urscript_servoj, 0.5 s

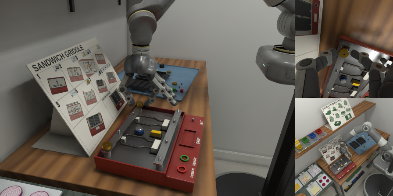R joints -8 45 23 94 -37 53 -165, 594 250 940, 0 0 -100, -97 -22 0, 34, tips 0 -30 176, 30 125 157, 0 27 179, -30 123 158. Torso joints 830. Base. Camera 403 980 1301, 20 -89 -42, -97 -23 3
servoj([-0.1424, 0.7805, 0.4069, 1.6471, -0.6483, 0.9256, -2.8816])
rq_move(198)
set_thumb([0.000, -0.030, 0.176])
set_index([0.030, 0.125, 0.157])
set_middle([0.000, 0.027, 0.179])
set_ring([-0.030, 0.123, 0.158])
set_torso([0.830])
set_base([0.000, 0.000, 0.0000])

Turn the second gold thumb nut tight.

servoj([-0.1427, 0.7807, 0.4059, 1.6470, -0.6470, 0.9244, -2.8784])
rq_move(227)
set_thumb([0.000, -0.021, 0.176])
set_index([0.030, 0.124, 0.157])
set_middle([0.000, 0.018, 0.179])
set_ring([-0.030, 0.125, 0.157])
